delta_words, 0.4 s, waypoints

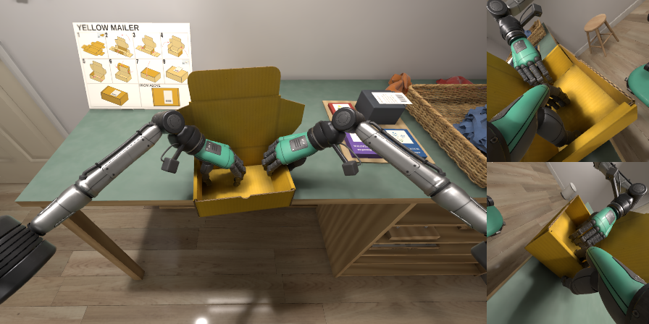R 112 473 406, -7 97 25, -99 -4 -13, 24, tips 16 44 123, 21 83 126, 4 82 125, -13 80 121, -27 80 109. L -57 481 372, 0 100 2, -100 0 -2, 60, tips 15 -9 124, 21 -83 125, 4 -85 125, -13 -85 121, -27 -87 109. Base. Head 0 41. Camera 1318, 0 73 68, 100 0 0

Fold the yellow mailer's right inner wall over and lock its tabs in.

R right 2 up 3 away 1 tipleft 3 close 21t503526486i499483498m500491498r500495500l500499500 L left 1 down 10 near 1 tipaway 0 close 1t500499500i500499500m500500500r500500500l500500500
